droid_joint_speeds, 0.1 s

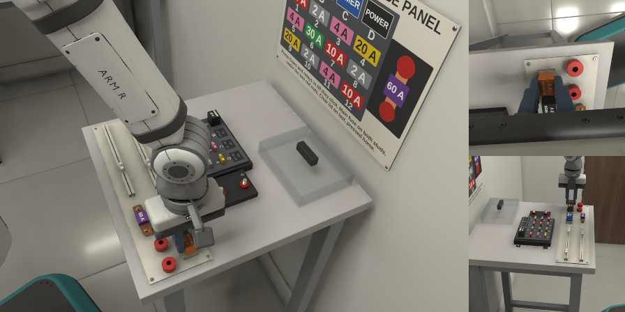R joints 45 32 122 0 26 63, 372 -313 34, 0 0 -100, -95 32 0, 20. Torso joints 485. Camera 153 -598 626, 51 46 -73, 70 -71 5

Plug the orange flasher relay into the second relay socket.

[0.00, -0.05, 0.00, 0.00, 0.05, 0.00, 0.92, 0.000]
